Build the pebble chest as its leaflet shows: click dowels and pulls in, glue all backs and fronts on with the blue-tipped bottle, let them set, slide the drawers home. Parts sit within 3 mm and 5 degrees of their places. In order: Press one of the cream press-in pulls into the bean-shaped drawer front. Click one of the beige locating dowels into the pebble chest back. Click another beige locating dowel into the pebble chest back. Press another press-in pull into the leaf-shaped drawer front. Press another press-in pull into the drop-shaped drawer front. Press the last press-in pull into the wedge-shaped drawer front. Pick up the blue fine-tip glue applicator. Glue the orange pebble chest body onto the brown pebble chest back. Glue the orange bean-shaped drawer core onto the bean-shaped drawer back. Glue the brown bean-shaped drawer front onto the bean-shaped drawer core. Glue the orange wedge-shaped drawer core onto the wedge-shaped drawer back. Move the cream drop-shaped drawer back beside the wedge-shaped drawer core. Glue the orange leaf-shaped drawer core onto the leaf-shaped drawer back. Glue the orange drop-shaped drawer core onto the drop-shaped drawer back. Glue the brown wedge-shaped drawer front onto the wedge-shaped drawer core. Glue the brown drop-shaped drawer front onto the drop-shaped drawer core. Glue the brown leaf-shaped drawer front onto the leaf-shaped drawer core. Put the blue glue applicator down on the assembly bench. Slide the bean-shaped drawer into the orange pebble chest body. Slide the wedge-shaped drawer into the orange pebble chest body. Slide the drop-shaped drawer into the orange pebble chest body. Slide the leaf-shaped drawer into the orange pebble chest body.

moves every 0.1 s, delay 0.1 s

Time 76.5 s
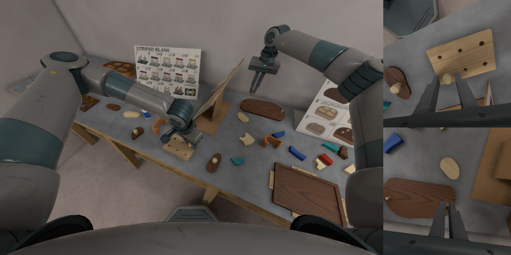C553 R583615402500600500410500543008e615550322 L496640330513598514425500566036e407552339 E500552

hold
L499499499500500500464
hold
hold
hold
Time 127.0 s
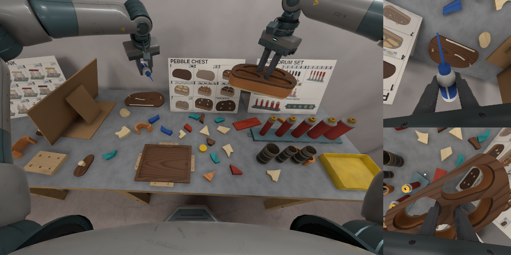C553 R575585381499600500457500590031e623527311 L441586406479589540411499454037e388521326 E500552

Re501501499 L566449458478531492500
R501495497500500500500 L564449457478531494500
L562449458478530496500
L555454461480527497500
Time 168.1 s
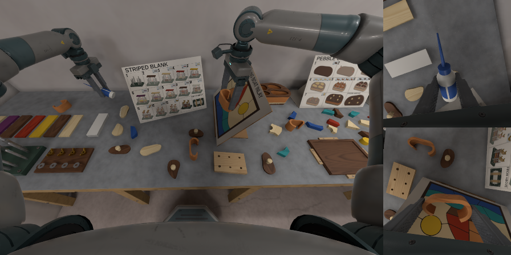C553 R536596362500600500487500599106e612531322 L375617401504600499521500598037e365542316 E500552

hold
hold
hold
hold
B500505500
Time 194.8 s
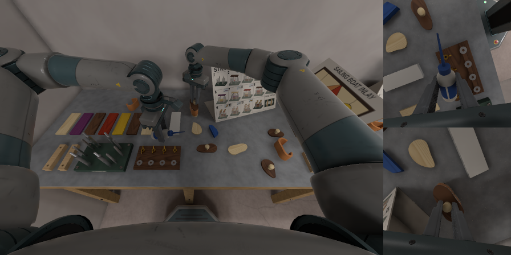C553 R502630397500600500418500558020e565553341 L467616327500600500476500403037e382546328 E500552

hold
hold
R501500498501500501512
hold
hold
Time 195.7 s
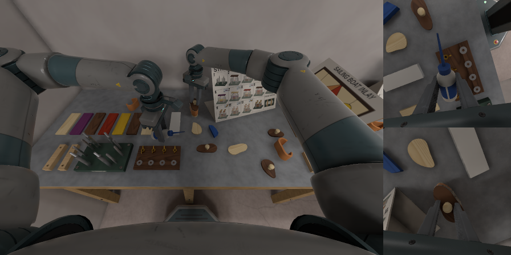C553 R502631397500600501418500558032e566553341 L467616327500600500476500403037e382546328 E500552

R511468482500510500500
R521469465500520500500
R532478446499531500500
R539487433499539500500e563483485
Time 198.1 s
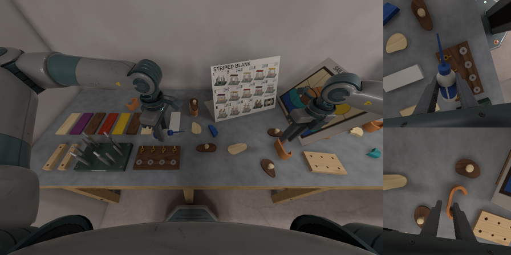C552 R602625326500600500600500505026e658550262 L466616328500600500476500403037e381546329 E500552

R502500497500502500500
R500499498
hold
hold
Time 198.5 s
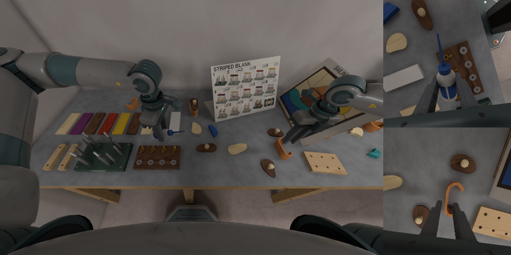C552 R604626324500600500600500501026e659550260 L466616328500600500476500403037e382546329 E500552

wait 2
R497498500
hold
R497498500
hold
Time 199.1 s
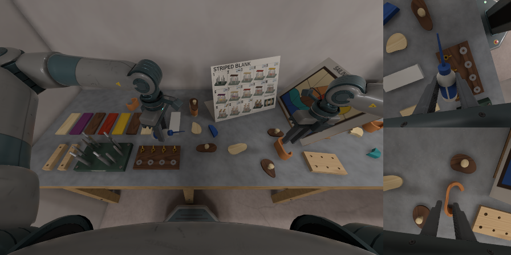C552 R603625325500600500600500500026e658550260 L466616328500600500476500403037e382546329 E500552

hold
hold
R499507499
R499516499
R500525499
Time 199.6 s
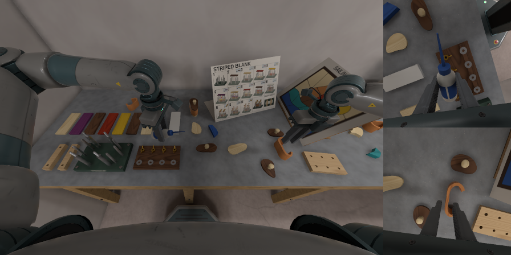C552 R603626325500600500600500500026e658550260 L466616328500600500476500403037e382546329 E500552

R500530499
R500531499
R499529499
R499524499
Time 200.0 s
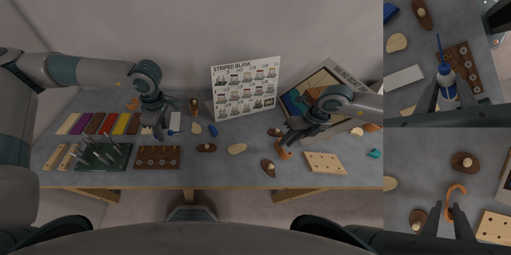C552 R603635325500600500600500500026e658552262 L466616328500600500476500403037e382546329 E500552

R499517499
R499510498
R499504499
hold
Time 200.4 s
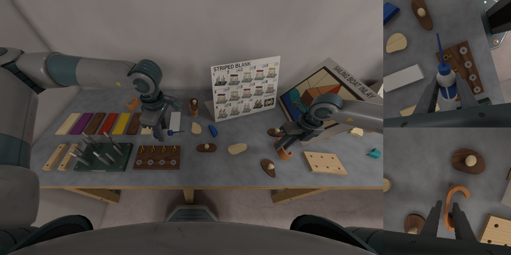C552 R603641325500600500600500500026e658554263 L466616328500600500476500403037e382546329 E500552

hold
hold
R499499499500500500474
hold
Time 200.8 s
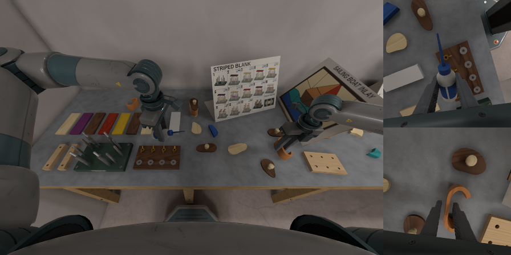C552 R603642325500600500600500500012e658554263 L466616328500600500476500403037e382546329 E500552

hold
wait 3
R499488499e501495501 L496499509500493500500
R497476499500498500500e499492501 L493499520500485500500
R486463499500491500500e497488507 L489499537500472500500
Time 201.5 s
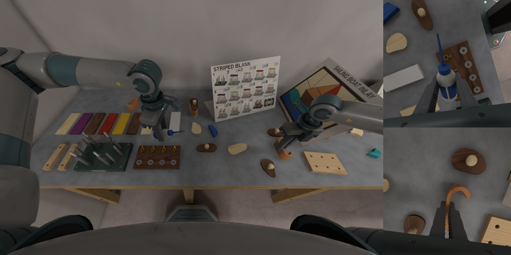C552 R603642325500600500600500500007e658554263 L466616328500600500477500403037e381546329 E500552

R471457499500481499500e494485519 L485499550501463500500
R452463499500469499500 L483499559501456500500
R439472499500460499500 L482499563501454500500
R430482498500455500500 L483499558501457500500
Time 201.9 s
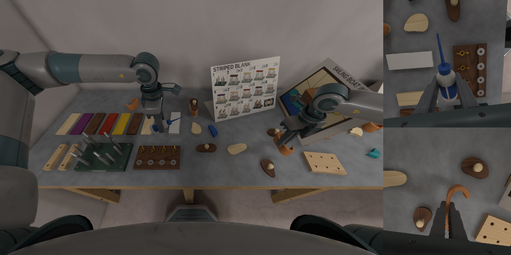C552 R594629325501600500598499522007e655549271 L462616345500600499518499402037e379546328 E500552

R427486498500453501500e469486563 L485499551501462500500
R426487497499452501500e462485567 L489498538501472500500
R426487498500452501500e457484567 L493498526502480500500
R426487497500451501500e452486566 L496499514501489500500
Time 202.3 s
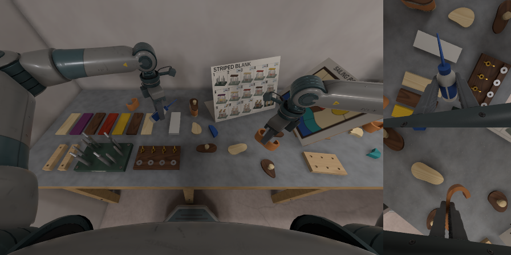C553 R575625325501600500578499562007e648546285 L458616359500600499553499415037e379547327 E500552

R425487498500451501500e446486565
R425487498500451501500e440488563
R426488498500452500500e436488560 L499499499
R427488498500453500500e434489555
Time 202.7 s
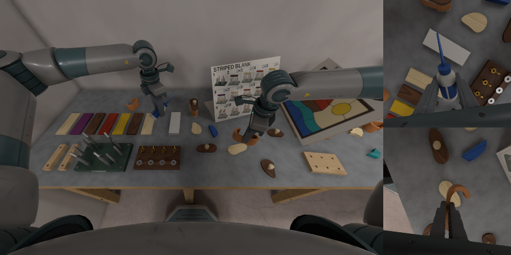C553 R551621325500600500535499594007e633541307 L458616363500600500561500421037e380547328 E500552

R430489497500455501500e435491547
R438489497500460501500e442493538
R448491498500466501500e451495529
R462493498500474501500
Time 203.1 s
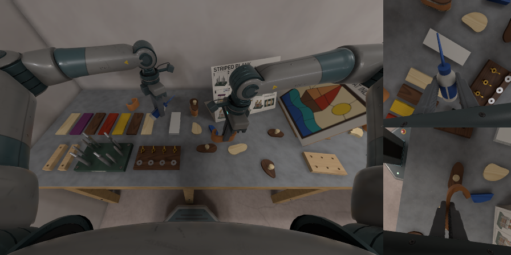C553 R529618325500600500486500599007e613537323 L458617363500600500561500421037e380547328 E500552

R473495499500482501500
R484497499500489501500
R492498499500495500500
hold
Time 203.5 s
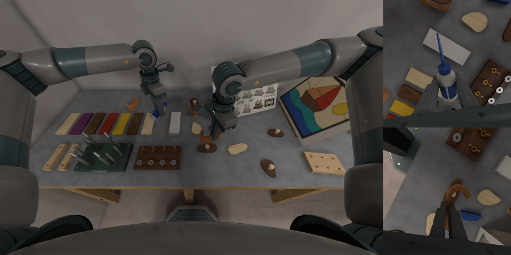C553 R519616325500600500462500592007e603536328 L458616363500600500561500421037e380547328 E500552

hold
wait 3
R502499499
hold
R502500498
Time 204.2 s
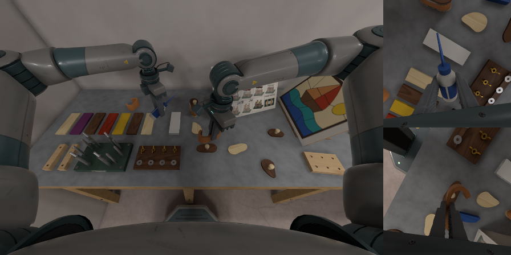C553 R518616325500600500461500592007e602536329 L458616363500600500561500421037e380547328 E500552

hold
hold
hold
hold
B500495500
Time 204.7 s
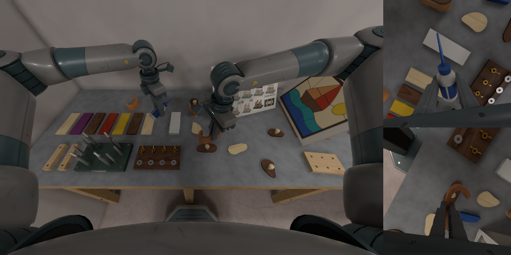C553 R518616325500600500461500592007e602536329 L458616363500600500561500421037e380547328 E500552

B500485500
R502499499 B500473500
B500462499
B500453499
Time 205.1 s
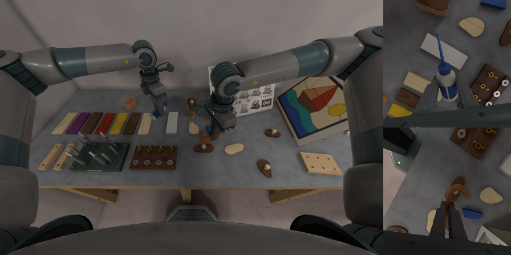C553 R519616325501600500461500592007e602536329 L459616363501600500561499421037e380547328 E500552

R503499499500500501500 B500445499
B500438499
B499433499
B499431499
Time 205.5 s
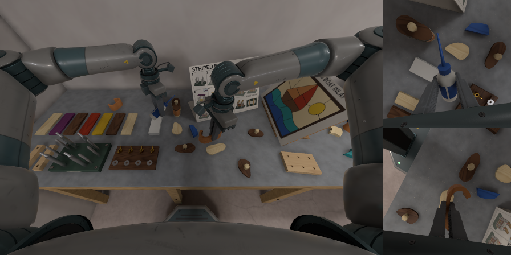C553 R519616325500600500461500592007e599536329 L458616363500600500561500421037e377547328 E500552

B500430499
B500430498
B500432499
B499436499
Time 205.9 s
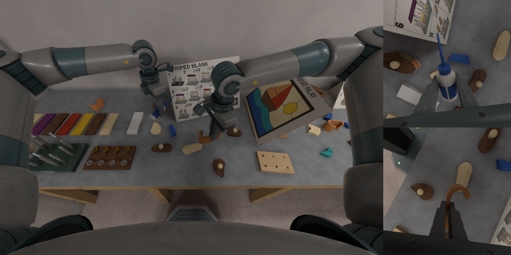C553 R518616325500600500461500592007e598536329 L458616363500600500561500421037e376547328 E500552

B500443499
B500451499
B500460499
B500469499
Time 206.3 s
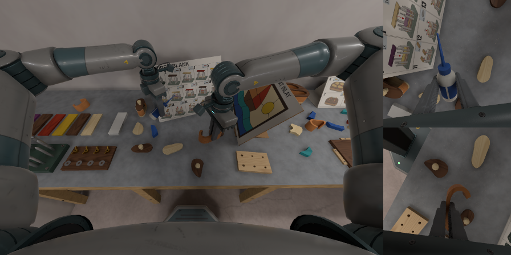C553 R518616325499600500461500592007e601536329 L457616363500600500561500421037e379547328 E500552

B500480499
hold
hold
hold
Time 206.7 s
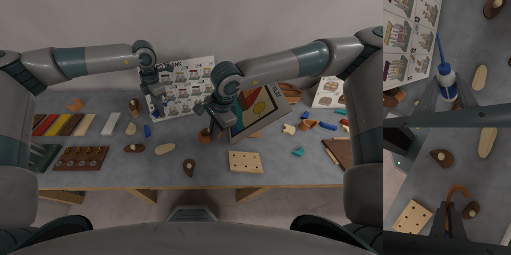C553 R518616325499600500461500592007e601536329 L457616363500600500561500421037e379547327 E500552

hold
hold
hold
hold
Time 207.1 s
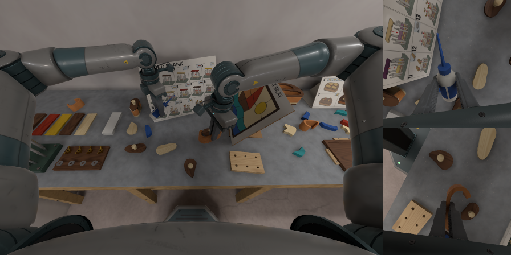C553 R518616325500600500461500592007e602536329 L458616363500600500561500421037e380547328 E500552

hold
hold
R506495506 L502500492500494500500
R515490515 L505502485500486500500
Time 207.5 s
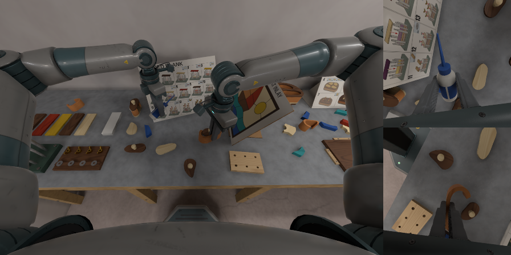C553 R518616325500600500461500592007e602536329 L458616363500600500561500421037e380547328 E500552

R526483527 L509504474500475500500
R534479535 L513506466500467500500
R535478538 L515508458500460500500
R533479535 L516509455500457500500
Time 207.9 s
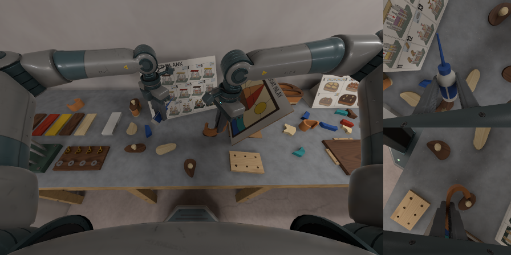C553 R528610335499600500461500592007e612535323 L461618353500600500583500444037e380547327 E500552

R525484527 L516509453500454500500
R518488519 L516509452499453500500e508503505
R510493510 L516509452499453500500e509503506
L515509452499453500500e512504507
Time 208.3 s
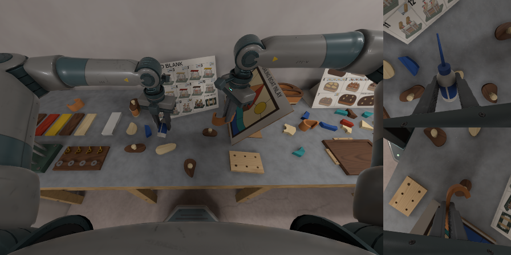C553 R534607342499600500461500592007e616534320 L465621340500600500599500485037e381549328 E500552

L515509453500454500500e513505508
L515508455500456500500e515506509
L513507460500462500500e517506509
L511506467499468500500e515506507
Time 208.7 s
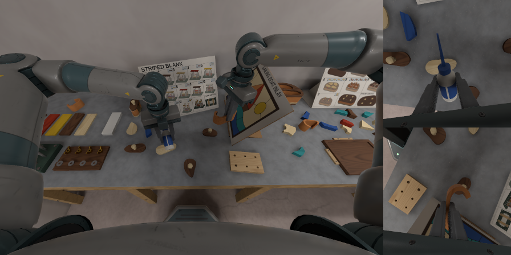C553 R535606343500600500461500592007e617534319 L470624326500600501594500534037e385550331 E500552

Re499498500 L508505474499476500500
L505504482499482500500
L503500489
hold
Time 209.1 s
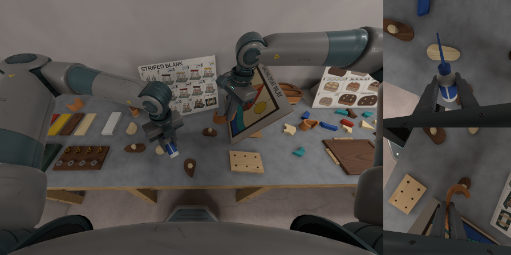C553 R535606343500600500461500592007e616533319 L472626318500600500582500558037e389551333 E500552

L500500497500498500500
L500499498
hold
L500499499
L500500498497500498500
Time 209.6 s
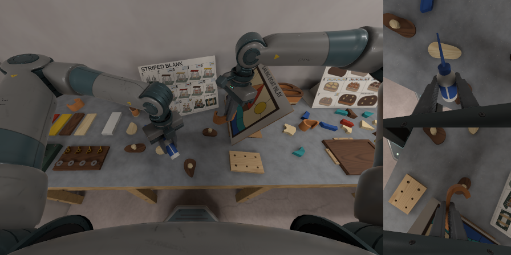C553 R535606343500600500461500592007e616533319 L473626318500600500580500560037e390551333 E500552

L499501496492500493500
L498502492483500487500
L496503489474500480500
L496502487467500474500
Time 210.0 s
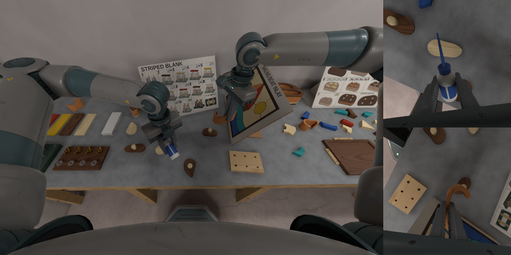C553 R535606343500600500461500592007e616533319 L472626317505600493580501560037e385553331 E500552

L495501487463499470500
L495499487462499469500
L495499488463499470500
L496501490467499473500
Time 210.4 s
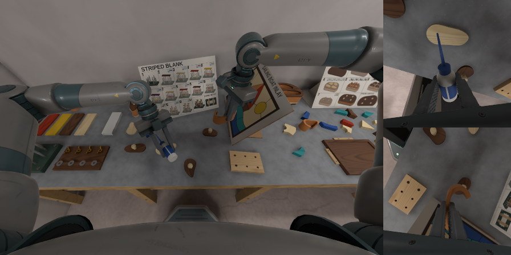C553 R535606343500600500461500592007e617533319 L471627313531584456580501560037e369567319 E500552

L496505492473499478500
L497509495481500484500
L498512496489500491500
L499513497
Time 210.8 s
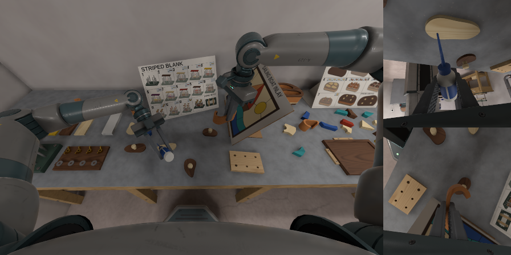C553 R535606343500600500461500592007e617533319 L470629310550555433580500560037e364581311 E500552

L499511496
L498507493
L497503489
L497501486
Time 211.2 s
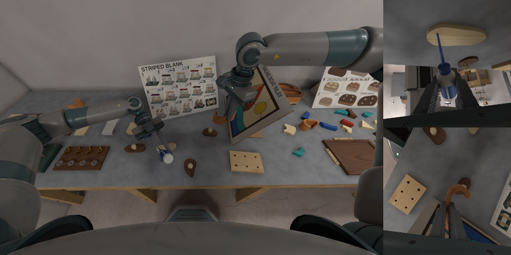C553 R535606343500600500461500592007e617533319 L469633309552550431580500560037e364585310 E500552

L499500484
L504498484
L510495485
L516494488
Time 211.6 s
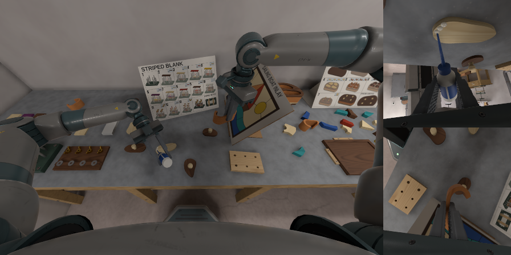C552 R535606343500600500461500592007e617533319 L469633305552550431580500560037e362585308 E500552

L521497493
L522500497
L521503502
L518503505
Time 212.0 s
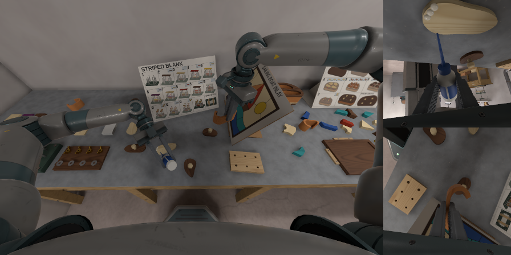C552 R535606343500600500461500592007e617533319 L474632302552550431580500560037e365586310 E500552

L517502506
L516500506
L516499506
L517498507
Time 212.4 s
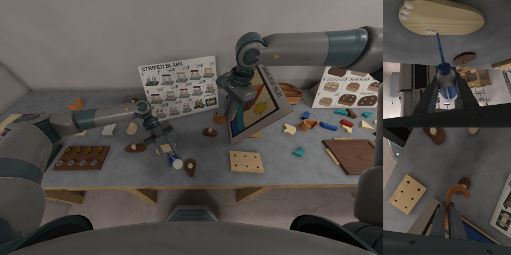C552 R535606343500600500461500592007e617533319 L480633304552550431580500560037e369588313 E500552

L517497507
L518495507
L520495510
L519496512
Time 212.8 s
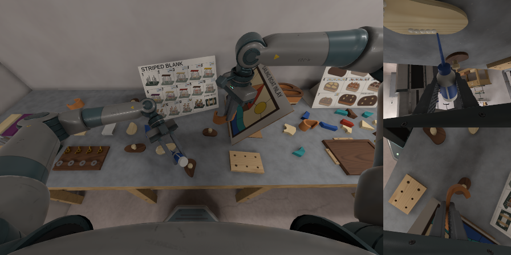C553 R535606343500600500461500592007e617533319 L485632306552550431580500560037e374588317 E500552

L516500514
L510503514
L504503513
L499502510
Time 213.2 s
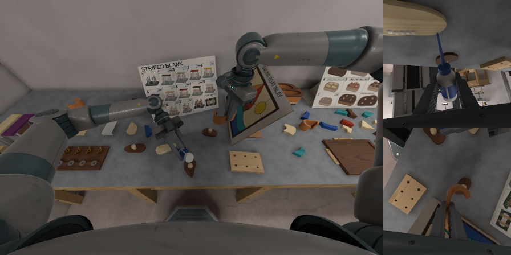C553 R535606343500600500461500592007e616533319 L490632311552550431580500560037e379589320 E500552

L494500508
L490500505
L487499503
L488499501
